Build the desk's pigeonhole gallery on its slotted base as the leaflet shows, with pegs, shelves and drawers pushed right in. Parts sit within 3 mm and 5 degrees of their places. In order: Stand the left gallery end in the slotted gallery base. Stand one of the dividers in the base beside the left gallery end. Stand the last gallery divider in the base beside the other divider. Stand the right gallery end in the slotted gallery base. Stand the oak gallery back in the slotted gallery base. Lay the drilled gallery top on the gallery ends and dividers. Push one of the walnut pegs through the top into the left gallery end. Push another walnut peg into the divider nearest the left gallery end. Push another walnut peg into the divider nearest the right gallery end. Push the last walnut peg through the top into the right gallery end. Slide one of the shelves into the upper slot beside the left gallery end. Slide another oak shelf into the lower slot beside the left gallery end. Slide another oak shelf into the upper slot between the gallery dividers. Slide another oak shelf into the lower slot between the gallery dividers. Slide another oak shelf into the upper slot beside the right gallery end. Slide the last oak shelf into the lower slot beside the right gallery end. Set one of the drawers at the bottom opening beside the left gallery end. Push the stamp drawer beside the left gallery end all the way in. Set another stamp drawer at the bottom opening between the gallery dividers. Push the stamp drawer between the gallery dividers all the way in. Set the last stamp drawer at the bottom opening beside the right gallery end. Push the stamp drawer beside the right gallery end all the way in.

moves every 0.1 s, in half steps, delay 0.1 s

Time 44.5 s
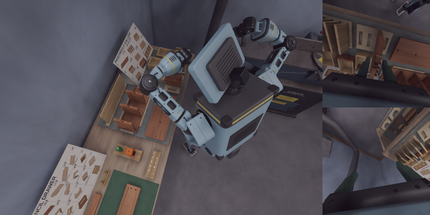C568 R612723467478591536415500448110e694703436 L518751416479598505470499405034e476689359

L500542500
L500526500e500506502
L500512500
hold
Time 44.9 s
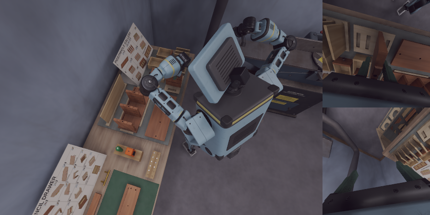C568 R612723467478591536415500448110e694703436 L518759416479598505470499405034e475693360

L500502500
L500500500500498500466
hold
hold
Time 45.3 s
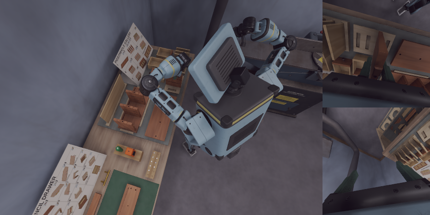C568 R612723467478591536415500448110e695703436 L518759416479598505470499405020e475693360

hold
L500498500
L500488500
L500472500
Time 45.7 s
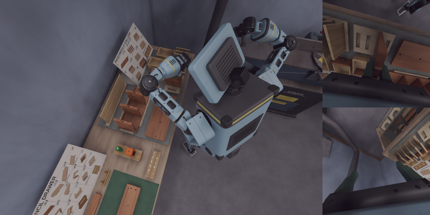C568 R612723467478591536415500448110e695703436 L518758416479598505470499405016e475693360

L496448500
L488434496
L456444492
L423464487
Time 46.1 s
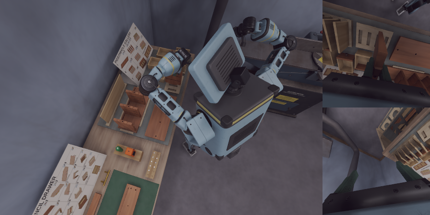C568 R612723467478591536415500448110e695703436 L516747416479598505470499405016e475689358

L401484484e458500442
L395498484502500502500e458506438
L395504484e462510439
L397502484
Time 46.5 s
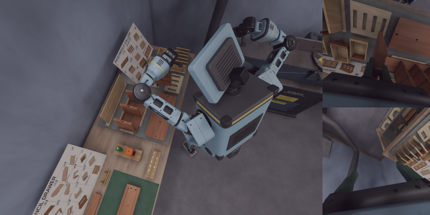C568 R612723467478591536415500448110e694704436 L494745413479598506470499405016e466689346

L397504482
L395504482
L395502482
L399504484e484508461
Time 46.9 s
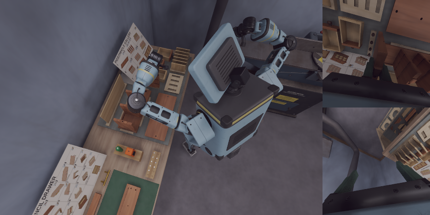C568 R612723467478591536415500448110e695703436 L471746409479598506470499405016e459693334

L413512485
L433520487
L462524491
L486524495
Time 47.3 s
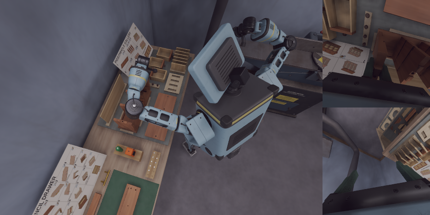C568 R612723467478591536415500448110e694704436 L454749406479598506470499405016e456696326

L496518498
L500508500
hold
hold
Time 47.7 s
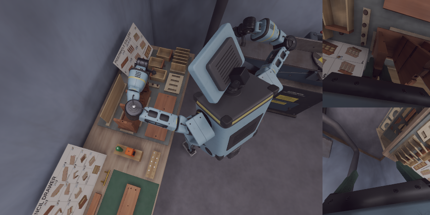C568 R612723467478591536415500448110e694703436 L453753405479598506470499405016e456698326

L504506498498502500500
L506514496
L504518496
L500518498500500498500
L500518500
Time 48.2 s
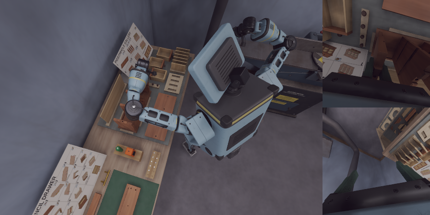C568 R612723467478591536415500448110e694703436 L454755405479598505469498405016e455699325

L500516500
L502508500
hold
hold
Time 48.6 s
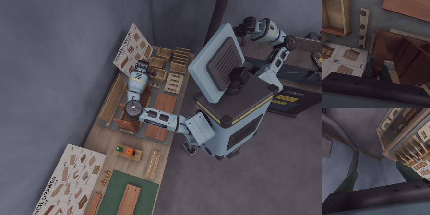C568 R612723467478591536415500448110e694703436 L454758405479598505469499405016e455700326

L500504500500500500518
hold
hold
hold
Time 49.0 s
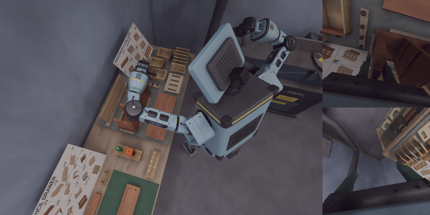C568 R612723467478591536415500448110e694704436 L454758405479598505469499405034e455700326

L500498498
L500488498
L500472500
L500446502e506470500
L498426500500502500494
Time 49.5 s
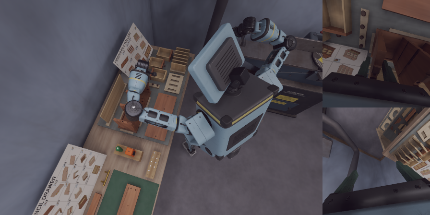C568 R612723467478591536415500448110e694703436 L454755405479598505469499405034e455699325

L486430493498514498500
L471452485496524498500
L461476481496532498500
L457496478494536498500
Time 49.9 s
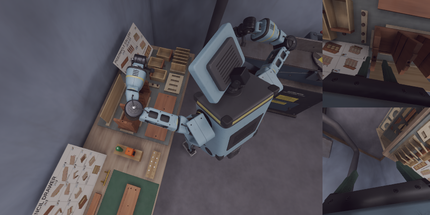C568 R612723467478591536415500448110e694703436 L451741403481598506460498408034e456694323

L455502478494536498500
L455502478496536498500
L455504478496536498500
L457504478494538498500
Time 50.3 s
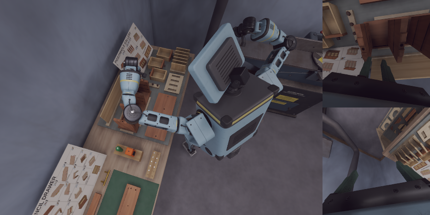C568 R612723467478591536415500448110e694703436 L441741398484599507436495423028e454696318

L457502478494538498500e498502488
L455502478496536498500e499496486
L455502478496536498500e498504492
L457502478494538498500e500506492
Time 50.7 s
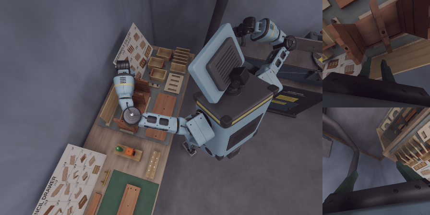C568 R612722467477590536415500448110e695703436 L430741393489599507415494447028e454697315

L457508476494538498500
L455498480496538500500
L457506476494536498500
L457502478494536498500
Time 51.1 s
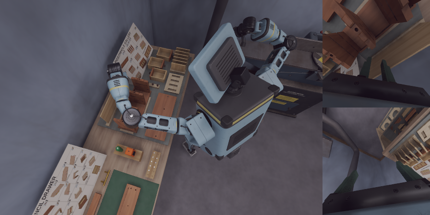C568 R612723467478591536415500448110e695703436 L421742389492600506405494470028e453698314

L457502478494538498500
L457502478496538498500
L457502478496536498500
L457502478494536498500
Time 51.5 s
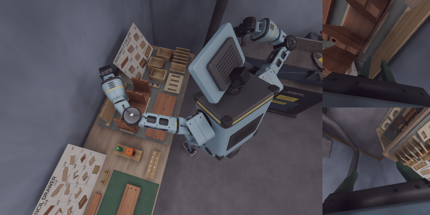C568 R612723467478591536415500448110e695703436 L412743384495600503400495499028e454699316

L459502480494534500500
L465504481496530500500
L475502487498520500500
L486500493498512500500
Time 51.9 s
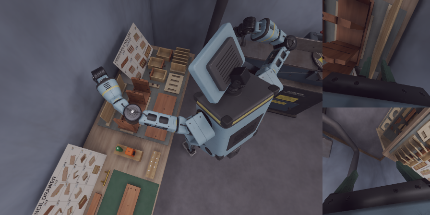C568 R612723467478591536415500448110e695703436 L403743379497600500403497524028e454700321

L492500496498508500500
L496502498
hold
hold
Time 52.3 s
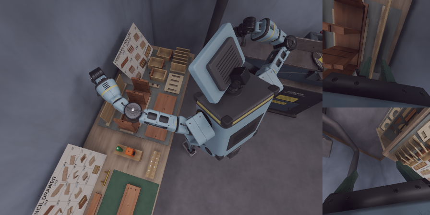C568 R612723467478591536415500448110e695703436 L401743378497600499405498531028e454700323

L500512498
L500526498502500502500
L500546500e493512484
L500558500
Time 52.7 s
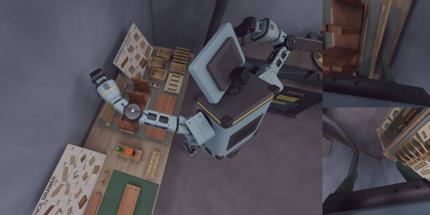C568 R612723467478591536415500448110e695703436 L401746378497600500405497531028e454701321

L500550500
L500532500
L500516500
hold
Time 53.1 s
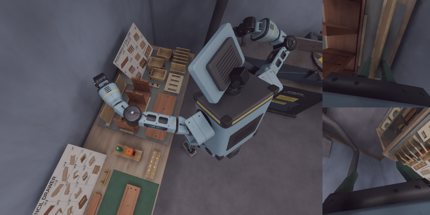C568 R612723467478591536415500448110e694703436 L401756378497600500405497531028e453705319

hold
L500500500500500500472
hold
hold
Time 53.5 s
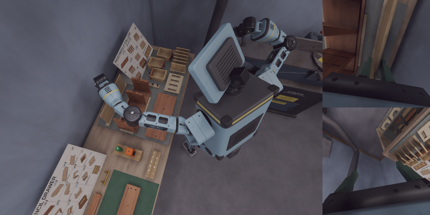C568 R612723467478591536415500448110e694703436 L401757378497600500405497531018e453705319

hold
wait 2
L498498500
L498486500
L502472500
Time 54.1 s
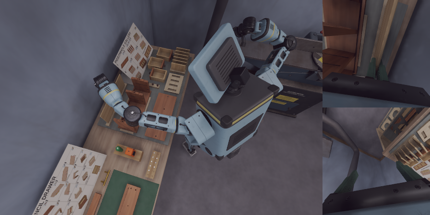C568 R612723467478591536415500448110e694703436 L401757378497600500405497531006e453705319

L508450500
L518442495
L544456486498500500500
L567482477496500498500
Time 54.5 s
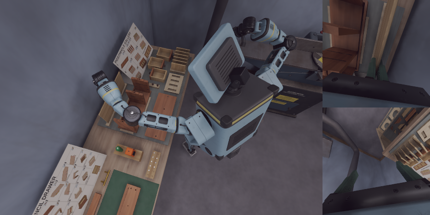C568 R612723467478591536415500448110e694703436 L402748377496600500405497530006e453702318

L575498475e496498434
L571504477498500496500
L551510484
L530514491498500498500
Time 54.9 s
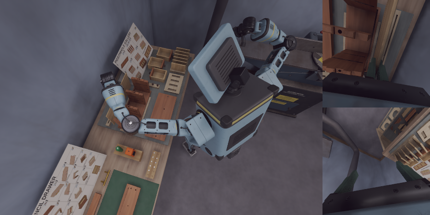C568 R612723466478591536415500448110e694704436 L417747372497600498405498530006e452701304

L512514498
L504508500
L502502500
hold
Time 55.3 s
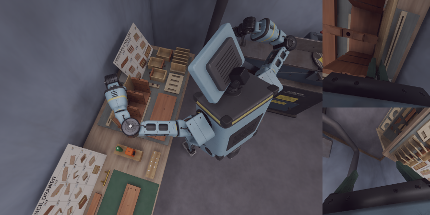C568 R612723467478591536415500448110e694703436 L421750371498600497405499530006e452703302

hold
L504506500
L510512498
L508514498
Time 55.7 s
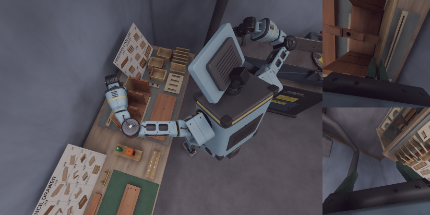C568 R612723467478591536415500448110e694703436 L422751371498600497405499530006e452703302

L504514500
L504512504500500498500
L502508504
L500506502500500500500
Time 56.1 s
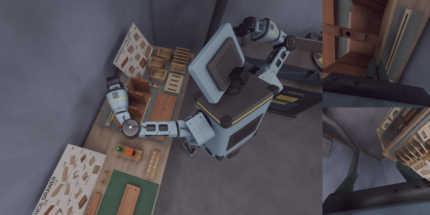C568 R612723467478591536415500448110e694703436 L423754371499600498405500531006e452704301

L500504498502500500500
L500504496502500500500
L500506496502500500500
L500506498
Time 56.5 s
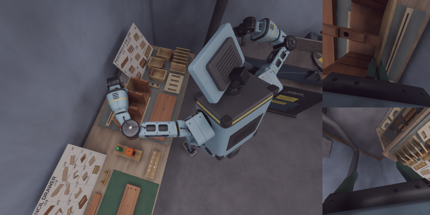C568 R612723467478591536415500448110e694703436 L423755371499600499405500531006e452705300

L500504498500500502500
L500502500
hold
hold
L500502500500500500510
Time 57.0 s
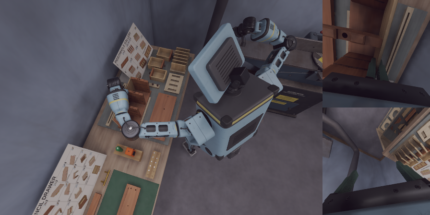C568 R612723467478591536415500448110e694703436 L423756371499600500405499531006e452705299

hold
hold
hold
L500498498
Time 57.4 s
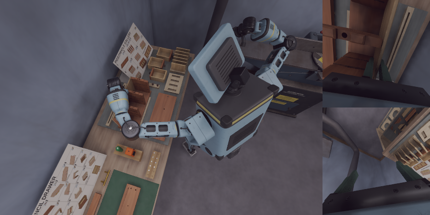C568 R612723467478591536415500448110e694703436 L423757371499600500405499531016e452705299

L500490498
L500476500
L500462500
L502448500
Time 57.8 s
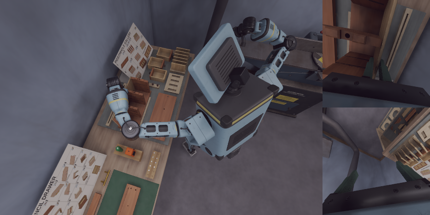C568 R612723467478591536415500448110e694703436 L423753370499600500405499531016e452705299

L510430498e504472500
L520418495500500500514
L536426489
L547446484
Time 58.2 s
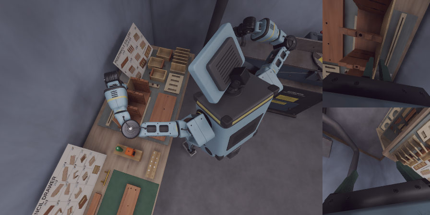C568 R612723467478591536415500448110e694703436 L426737370499600500405499531024e453700299

L540464486
L526480491
hold
L502498500
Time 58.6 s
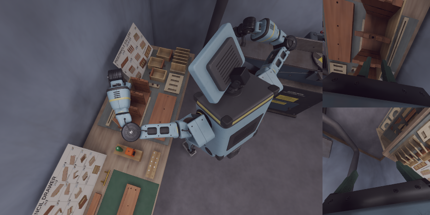C568 R612723467478591536415500448110e694703436 L434730367498600500405499530030e454698296

hold
hold
B499500503
B496499510
B492498521
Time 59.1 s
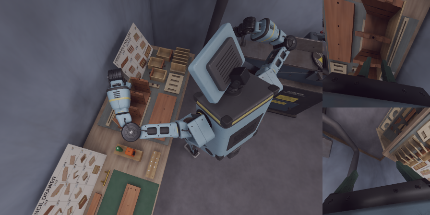C568 R612723467478591536415500447110e694703436 L434730367499600500405499530030e454698295

B487496533
B483495544
B479495553
L502500500 B476494561
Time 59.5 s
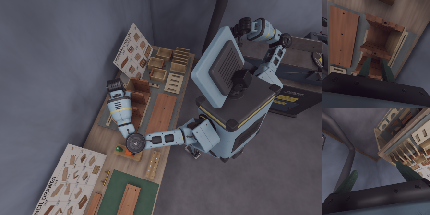C568 R601723463474591533422500438110e684703444 L435730343499600499402499519030e466698271

B474492567
B472492571
B471492575
B471491577
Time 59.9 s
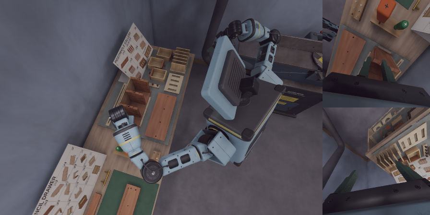C568 R584723455468591528434500425110e672703450 L444731307499600499400499501030e483698245

B471491576
B472491574
B473492570
B475493564
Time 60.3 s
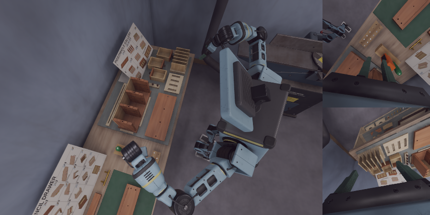C568 R566723441463591520453500412110e652703457 L463730264499600499403499478030e517698213

B478494557
B481495550
B485496540
B489497529
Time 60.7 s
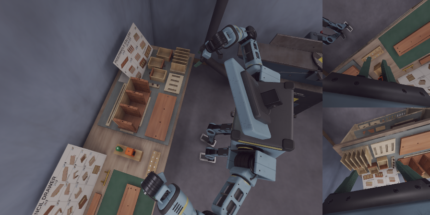C568 R554723427460591512470500405110e636703458 L485730235499600499408499460030e547698194

B493498518
B497499508
hold
hold
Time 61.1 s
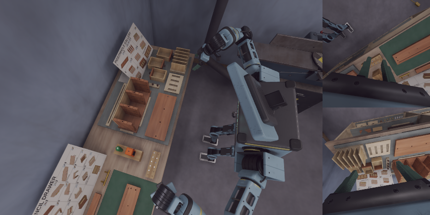C568 R551723422459591510476500403110e630703458 L494730226499600499411499455030e558698189

hold
hold
hold
hold
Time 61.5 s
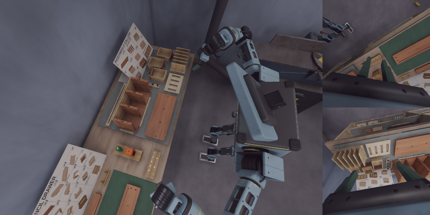C568 R550723422459591510476500403110e631703458 L494730226499600499411499455030e558698189

R498500494496500500500
R495498486492502502500
R495496476488502504500
R493496464480502505500
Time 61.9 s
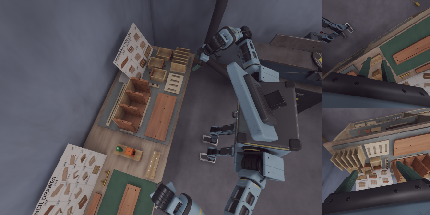C568 R550723420458591507476497403110e630703458 L494730226499600499411499455030e558698189

R492492454474504505500
R490488446468506505500
R490484436462506505500e498494500
R491478428456506504500e500492500
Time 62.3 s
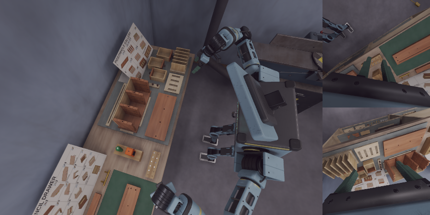C568 R548721411455589492473478406110e629704458 L494730226499600499411499455030e558698189

R495470422450508502500e496496498
R499462416444510498500e494498498
R501452412438512494500e494496498
R503440410432514491500e494496498
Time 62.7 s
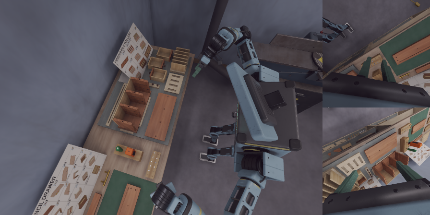C568 R547715393452580463468445423110e628702458 L494730226499600499411499455030e558698189

R507430410427514485500e492496498
R509418412423512479500e490498498
R511406420419512475500e492496498
R511396432417514467500e494496498
